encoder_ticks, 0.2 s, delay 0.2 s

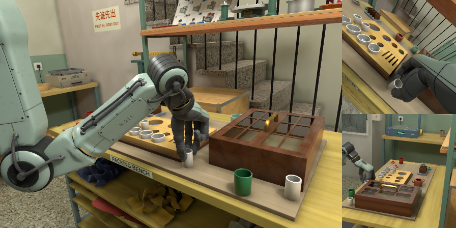R joints 55 -4 130 30 -101 -42, 382 -231 60, 0 0 -100, 100 1 0, 26, tips 20 30 149, 30 76 150, 9 74 150, -13 48 80. Torso joints 615. Base. Camera -151 -499 351, 82 49 -29, 50 -87 -5
2668,2005,3524,2392,897,1565,26,20,30,149,30,76,150,9,74,150,-13,48,80,615,0,0,2048

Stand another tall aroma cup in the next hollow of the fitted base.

2667,2012,3537,2391,883,1579,22,20,33,149,30,74,150,8,74,149,-13,48,80,615,0,0,2048
